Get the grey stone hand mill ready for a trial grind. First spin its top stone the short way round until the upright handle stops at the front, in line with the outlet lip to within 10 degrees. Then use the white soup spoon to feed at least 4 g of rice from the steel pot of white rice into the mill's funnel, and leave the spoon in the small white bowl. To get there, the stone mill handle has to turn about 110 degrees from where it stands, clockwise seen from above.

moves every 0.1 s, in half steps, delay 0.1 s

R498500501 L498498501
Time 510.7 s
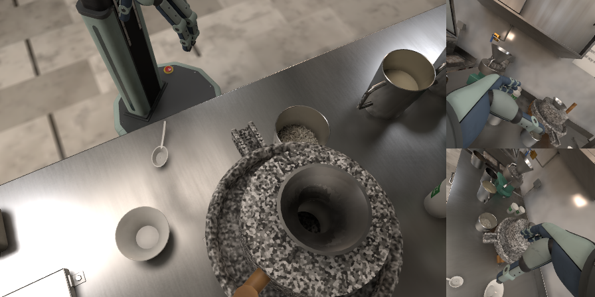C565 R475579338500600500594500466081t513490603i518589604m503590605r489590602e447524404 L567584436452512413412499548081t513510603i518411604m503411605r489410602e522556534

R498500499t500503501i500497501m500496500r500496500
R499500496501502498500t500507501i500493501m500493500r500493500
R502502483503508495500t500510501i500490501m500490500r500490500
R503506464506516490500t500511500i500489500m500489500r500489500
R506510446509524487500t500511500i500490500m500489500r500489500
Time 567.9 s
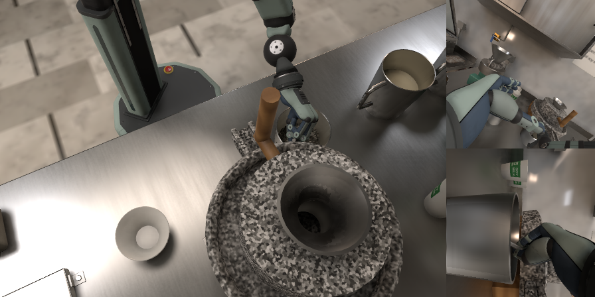C565 R534664335474569433573468439000t511535603i515541604m506532569r492534549e500580397 L568584436452512413412499548081t513510603i518411604m503411605r489410602e521556535

R498508499487494512500m499499502
Rm499498501
hold
Rm499498501
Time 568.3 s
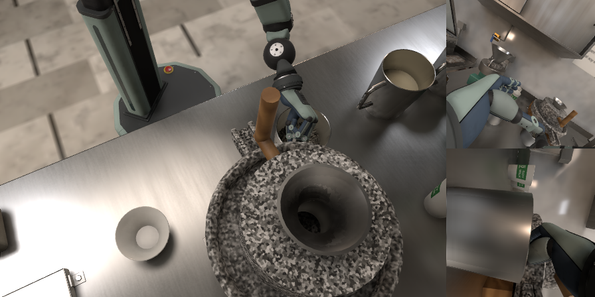C565 R534665334471561427577470444000t511535603i515541604m505531569r492534549e502586401 L568584436452512413412499548081t513510603i518411604m503411605r489410602e521556534

R496500499500500500500
Rm500499502
Rm501500503
Rm501501504
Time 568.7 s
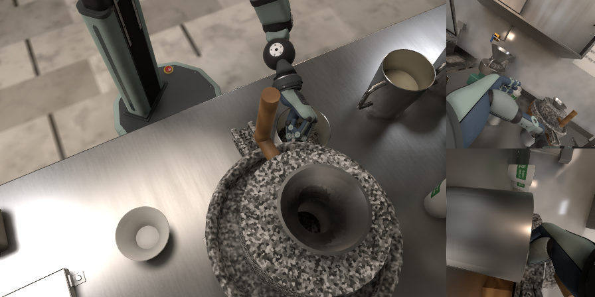C565 R534665335471561426577470444000t511535603i515541604m504529570r492534549e502586401 L568584436452512413412499548081t513510603i518411604m503411605r489410602e521556535

R498500501501500502500m501502504
R501500502501502504500m501502505e500506492
R505502505500504508500m500502505e499510490
R507506509500504515500
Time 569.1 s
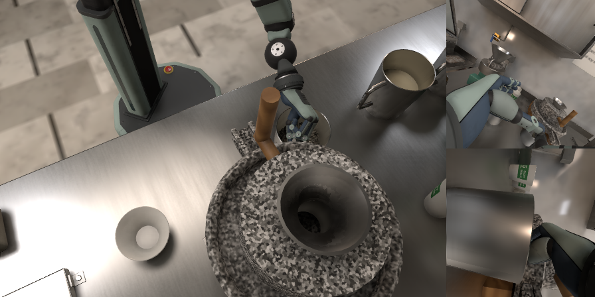C565 R535665335469561427577472443000t512535603i515541604m505530571r492534549e502586400 L568584436452512413412499548081t513510603i518411604m503411605r489410602e521556535

R509506510500504516500
R509506510502506514500
R509506510505506505500m499501504
R508506508509508495500
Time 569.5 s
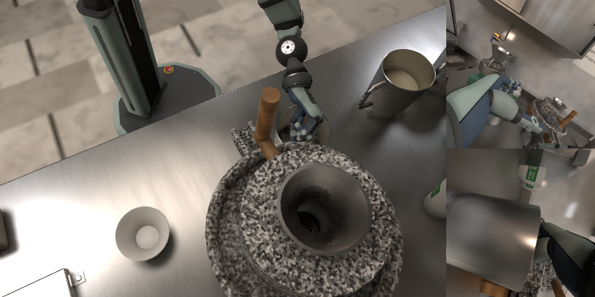C565 R537667337460558429578481440000t512535603i515541604m505531571r492534549e502589401 L568584436452512413412499548081t513510603i518411604m503411605r489410602e521556535

R505506503511514487500m499501503
R498508499512518482500m500500503
R493508498512518476500m501500502
R490506494513516472500m501499502
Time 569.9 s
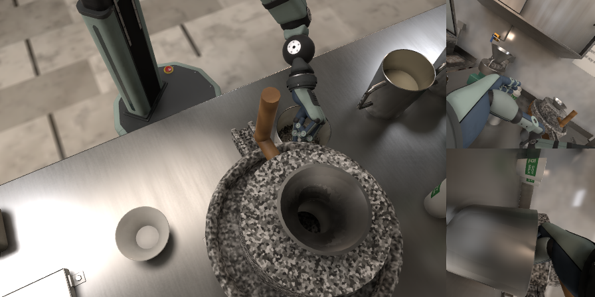C565 R538669338459567439568478430000t511535603i515541604m504530572r492534549e502590400 L568584436452512413412499548081t513510603i518411604m503411605r489410602e521556535

R486508494512512470500i501493497
R484510494510508470500m501499502
R484508494510506468500
R484508496508504469500
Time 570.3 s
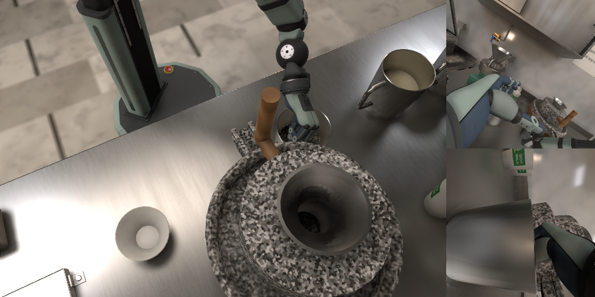C565 R536672337471580448556471423000t512535603i514542604m505530572r492534549e501586394 L568584436452512413412499548081t513510603i518411604m503411605r489410602e521556535

R489506497506502478500
R491504498503502487500m500500503
Rm500501503
Rm500501504
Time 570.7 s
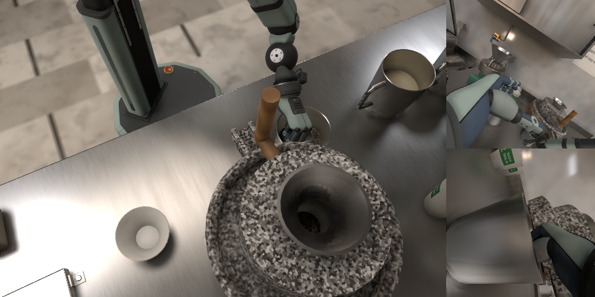C565 R534673337482586452550465421000t512535603i514542604m505529571r492534549e499583390 L568584436452512413412499548081t513510603i518411604m503411605r489410602e521556535

hold
R498500499502500499500m499502504
Ri501495498
hold
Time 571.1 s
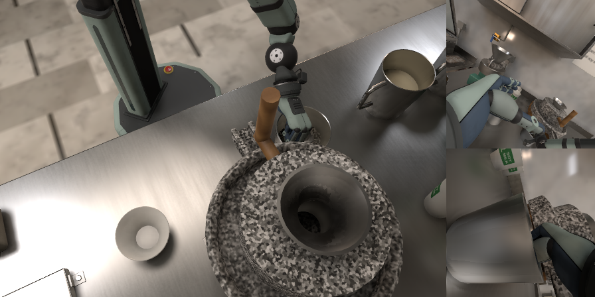C565 R534673337482586452550466421000t512535603i514542604m505530571r492534549e499584389 L568584436452512413412499548081t513510603i518411604m503411605r489410602e521556535

hold
Rm501501504
Rm501500503
hold
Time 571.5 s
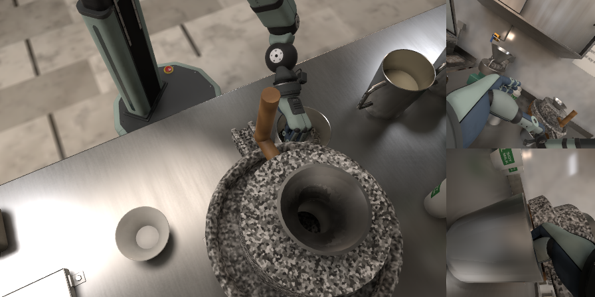C565 R534673337482586452550466420000t512536603i514543605m504530572r492534549e499583389 L568584436452512413412499548081t513510603i518411604m503411605r489410602e521556534

R498498499i501493497m501500502
Ri501494498m501499502
hold
Rm500499501
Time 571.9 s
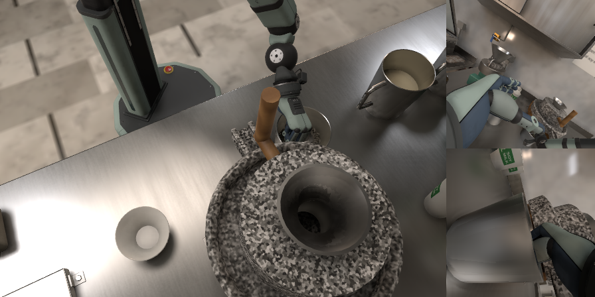C565 R534673337482586452550466420000t512536603i514543605m505530571r492534549e499583389 L568584436452512413412499548081t513510603i518411604m503411605r489410602e521556534

hold
Rm499499502
hold
hold
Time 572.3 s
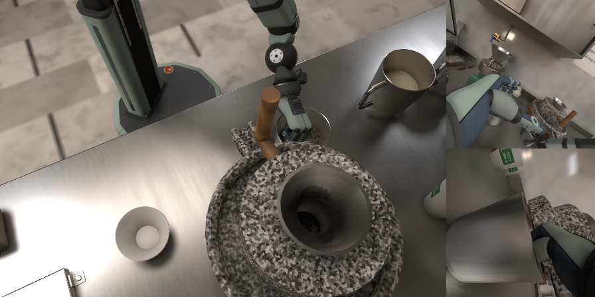C565 R534673337482586452550466420000t512536603i515543605m505530571r492534549e499583389 L568584436452512413412499548081t513510603i518411604m503411605r489410602e521556535

hold
Rm501500503
hold
Rm501501503
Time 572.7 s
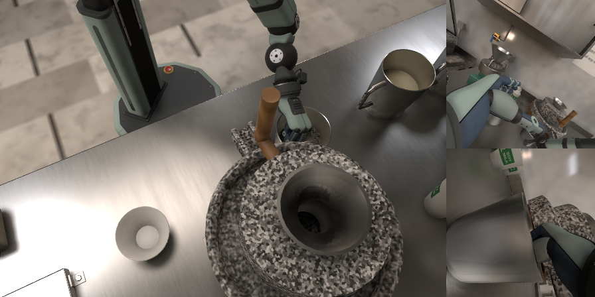C565 R534673337482586452550466420000t512536603i515543605m505530572r492534549e499583389 L568584436452512413412499548081t513510603i518411604m503411605r489410602e521556535

Rm501501504
hold
Rm500501504
R498500499
